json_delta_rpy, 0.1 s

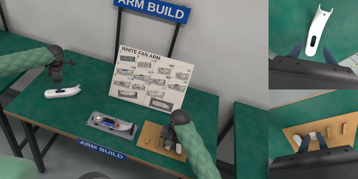R 281 -683 27, 0 0 -100, 67 74 0, 30. L 804 -272 73, 0 0 -100, -99 16 0, 70. Base. Camera -143 -172 964, 61 -38 -69, -41 -90 13

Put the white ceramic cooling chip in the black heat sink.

{"right": {"position": {"x": 0.0, "y": -0.4, "z": 0.0}, "grip": 0.00}}
